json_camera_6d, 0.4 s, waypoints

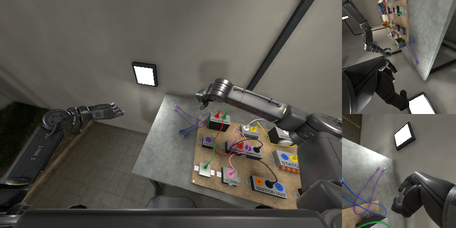R 167 -55 619, 25 51 82, -47 -68 57, 6, tips 14 25 91, 15 53 91, 5 36 63, -8 34 56, -18 33 50. L -259 -21 540, 13 -34 93, -99 -12 9, 32, tips 12 -9 91, 13 -70 92, 6 -37 62, -8 -34 55, -18 -32 50. Base. Head 0 50. Camera 620, 0 -64 -77
{"right": {"position": [0.167, -0.055, 0.619], "rotation": [-0.848, 0.525, -0.072, -0.469, -0.679, 0.565], "gripper": 0.006, "thumb": [0.014, 0.025, 0.091], "index": [0.015, 0.053, 0.091], "middle": [0.005, 0.036, 0.063], "ring": [-0.008, 0.034, 0.056], "little": [-0.018, 0.033, 0.050]}, "left": {"position": [-0.259, -0.021, 0.540], "rotation": [-0.079, 0.932, 0.354, -0.988, -0.120, 0.094], "gripper": 0.032, "thumb": [0.012, -0.009, 0.091], "index": [0.013, -0.070, 0.092], "middle": [0.006, -0.037, 0.062], "ring": [-0.008, -0.034, 0.055], "little": [-0.018, -0.032, 0.050]}, "base": [0.000, 0.000, 0.000], "head": [0.001, 0.873]}

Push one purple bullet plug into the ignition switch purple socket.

{"right": {"position": [0.128, -0.059, 0.667], "rotation": [-0.999, 0.045, -0.014, -0.043, -0.769, 0.638], "gripper": 0.007, "thumb": [0.014, 0.025, 0.091], "index": [0.014, 0.053, 0.091], "middle": [0.005, 0.036, 0.063], "ring": [-0.009, 0.034, 0.055], "little": [-0.018, 0.032, 0.050]}, "left": {"position": [-0.259, -0.021, 0.540], "rotation": [-0.079, 0.932, 0.354, -0.988, -0.120, 0.094], "gripper": 0.032, "thumb": [0.013, -0.009, 0.091], "index": [0.013, -0.070, 0.092], "middle": [0.006, -0.037, 0.062], "ring": [-0.008, -0.034, 0.055], "little": [-0.018, -0.032, 0.050]}, "base": [0.000, 0.000, 0.000], "head": [-0.002, 0.874]}
